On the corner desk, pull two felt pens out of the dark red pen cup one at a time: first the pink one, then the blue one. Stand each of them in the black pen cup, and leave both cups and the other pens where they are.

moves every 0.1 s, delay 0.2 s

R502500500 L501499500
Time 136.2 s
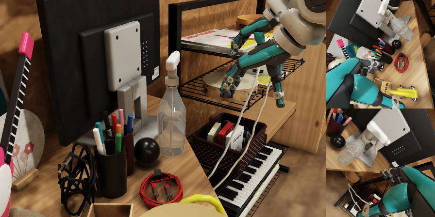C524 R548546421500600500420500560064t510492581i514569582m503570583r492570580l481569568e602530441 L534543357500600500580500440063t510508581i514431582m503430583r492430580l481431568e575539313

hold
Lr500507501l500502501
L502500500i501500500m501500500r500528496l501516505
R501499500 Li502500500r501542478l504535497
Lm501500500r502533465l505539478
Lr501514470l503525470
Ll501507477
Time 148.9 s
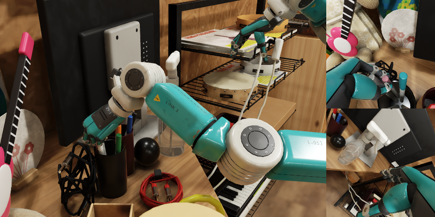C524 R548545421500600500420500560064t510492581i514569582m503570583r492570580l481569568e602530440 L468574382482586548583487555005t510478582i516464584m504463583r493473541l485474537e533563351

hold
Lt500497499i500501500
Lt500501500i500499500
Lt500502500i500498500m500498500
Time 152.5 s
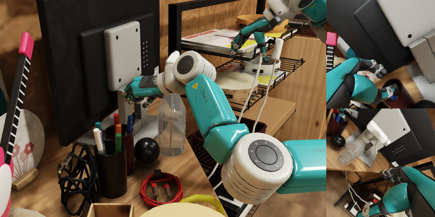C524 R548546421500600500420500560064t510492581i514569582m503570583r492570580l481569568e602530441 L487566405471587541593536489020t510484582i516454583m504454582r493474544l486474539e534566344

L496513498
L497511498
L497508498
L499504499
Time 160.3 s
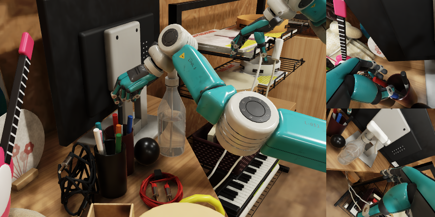C524 R548546421500600500420500560064t510492581i514569582m503570583r492570580l481569568e602530441 L482564403476592531589508545020t510484582i516454583m504454582r493473543l486474539e534557360

L510501492506483503500
L509500493505485503500
L507500495504489502500
L505500497502494502500
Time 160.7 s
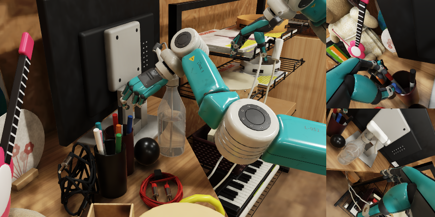C524 R548546421500600500420500560064t510492581i514569582m503570583r492570580l481569568e602530441 L485564399463588531574508566020t510484582i516454583m504454582r493473543l486474539e534559358

hold
L502499500500499500500
hold
L502499500
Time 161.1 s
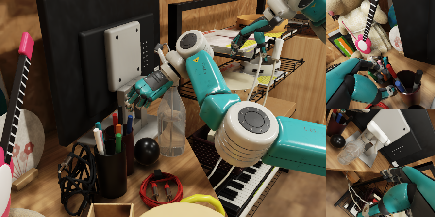C524 R548546421500600500420500560064t510492581i514569582m503570583r492570580l481569568e602530441 L486564398459586530569507572020t510484582i516454583m504454582r493473543l486474539e534559358

L501500500
L497506503501500502500
L494512507502501503500
L495517506
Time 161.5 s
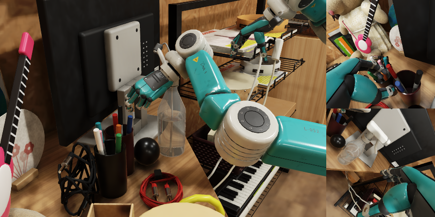C524 R548546421500600500420500560064t510492581i514569582m503570583r492570580l481569568e602530441 L486564398459586530568507573020t510484582i516454583m504454582r493473543l486474539e534559358

L498518502501500501500
L499516500e499506499
L500513500
L501506500
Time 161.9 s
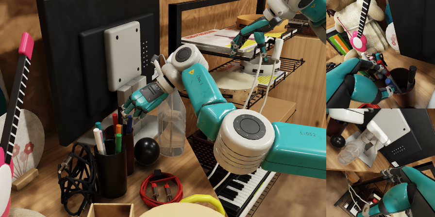C524 R548546421500600500420500560064t510492581i514569582m503570583r492570580l481569568e602530441 L483572400457584532569507572020t510484582i516454583m504454582r493473543l486474539e533563358

L502502500
hold
Lt500495500i500507499m500504500
hold
Lt500495500i500506499m500504500
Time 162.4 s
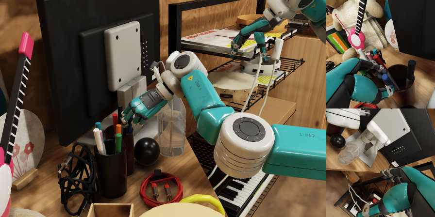C524 R548546421500600500420500560064t510492581i514569582m503570583r492570580l481569568e602530441 L483574400457584532569507572019t510484582i516454583m504454582r493473543l486474539e533564357

Lt500496500i500505500m500504500
Lt500496500m500504500
Lt499500500i500499500m500504500
Lm500505500
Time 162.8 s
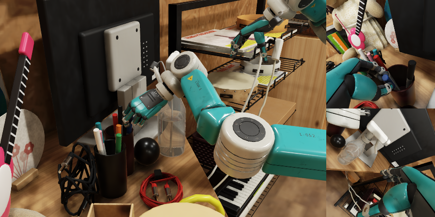C524 R548546421500600500420500560064t510492581i514569582m503570583r492570580l481569568e602530441 L483574400457584532569507572008t510479582i516461583m504460583r493473543l486474539e533564357

Lm500505500
Lm500505500
Lt501494499i499502500m500501499
Lt501493498i499503499m500501498r500500499l500500499
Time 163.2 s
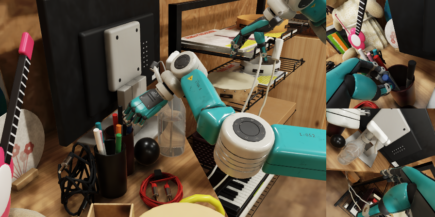C524 R548546421500600500420500560064t510492581i514569582m503570583r492570580l481569568e602530441 L483574400457584532569507572007t510479582i516460583m504464583r493473543l486474539e533564357

Lt501494498m500500499r500500498l500500498
Li500504499
Lt501497499
Lr500500499l500500499
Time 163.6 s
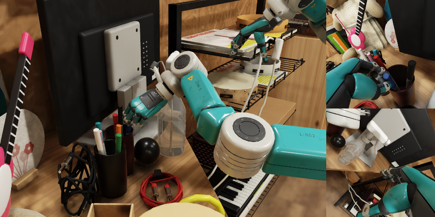C524 R548546421500600500420500560064t510492581i514569582m503570583r492570580l481569568e602530441 L483574400457584532569507572002t510476582i515460583m504466582r493473542l486474538e533564357

hold
hold
hold
hold
L501499500
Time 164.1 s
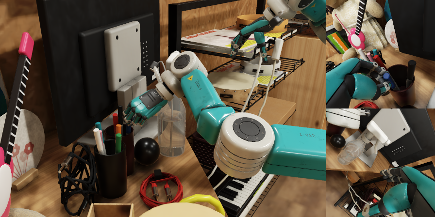C524 R548546421500600500420500560064t510492581i514569582m503570583r492570580l481569568e602530441 L483574400457584532569507572002t510476581i516461583m504466582r494473541l486474537e533564357

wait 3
L501497500495502495500
L500495501490504491500
L500491501492505491500
L499486500496506493500
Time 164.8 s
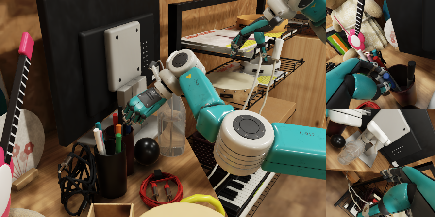C524 R548546421500600500420500560064t510492581i514569582m503570583r492570580l481569568e602530441 L482574401463589528571508570002t510476581i516461583m504466582r494473541l486474537e533562360

L498476499498509494500
L497466499499513495500
L499457498500515498500
L502453497501517502500
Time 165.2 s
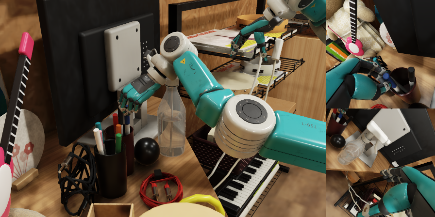C524 R548546421500600500420500560064t510492581i514569582m503570583r492570580l481569568e602530441 L481565401475593528580504560002t510476581i516461583m504466582r494473541l486474537e535556364

L507451496501516506500
L510451495502515509500
L512452493502513511500
L512457488502512511500
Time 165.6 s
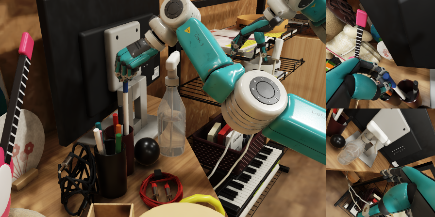C524 R548546421500600500420500560064t510492581i514569582m503570583r492570580l481569568e602530441 L482547400477591534590507543002t510476581i516461583m504466582r494473541l486474537e537549364

L506472477498510507500
L499488468494507503500
L497498470493505500500
L498501477495503499500
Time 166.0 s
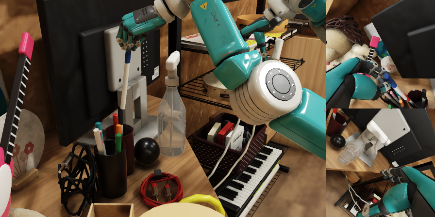C524 R548546421500600500420500560064t510492581i514569582m503570583r492570580l481569568e602530441 L484532391472589536595519527002t510476581i516461583m504466582r494473541l486474537e540543358

L500501488
L501500496499500500500
hold
hold
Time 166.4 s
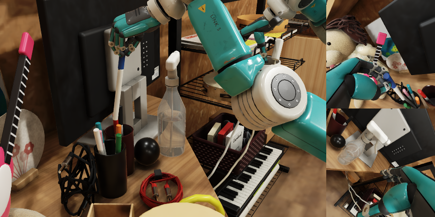C524 R548546421500600500420500560064t510492581i514569582m503570583r492570580l481569568e602530441 L483533384474591533595519523002t510476581i516461583m504466582r494473541l486474537e540543355

hold
hold
hold
hold
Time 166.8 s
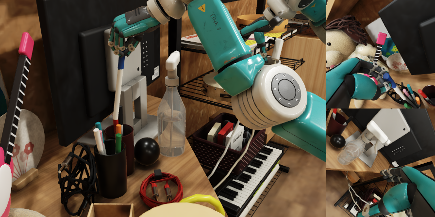C524 R548546421500600500420500560064t510492581i514569582m503570583r492570580l481569568e602530441 L483533384474591533595519523002t510476581i516461583m504466582r494473541l486474537e540543355

L503500500
hold
hold
hold
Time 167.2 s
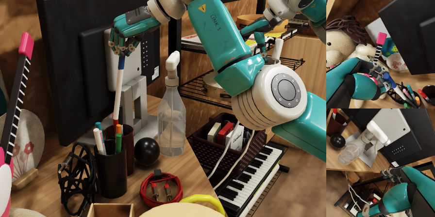C524 R548546421500600500420500560064t510492581i514569582m503570583r492570580l481569568e602530441 L483533384474591533595519523002t510476581i516461583m504466582r494473541l486474537e539543355

L501503500503501500500e500502495
L499508499506502500500e497507491
L496519499505501497500
L493530501501500494500
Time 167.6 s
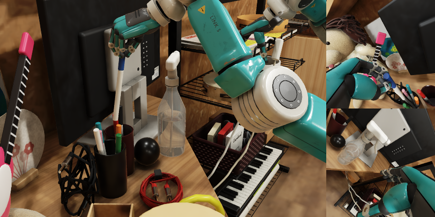C524 R548546421500600500420500560064t510492581i514569582m503570583r492570580l481569568e602530441 L482534384475589537596518523002t510476581i516461583m504466582r494473541l486474537e539544352

L493535503499500493500
L494536503499500493500
L496538502499500495500
L499540501499500497500
